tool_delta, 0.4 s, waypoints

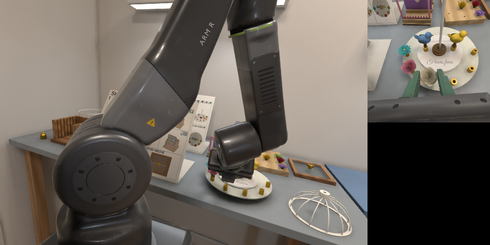R 162 279 505, 21 68 70, 96 -1 -29, 33. Base. Camera 1162, 2 25 97, 100 -9 0

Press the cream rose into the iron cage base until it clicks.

R488498513500500501494 B500500500
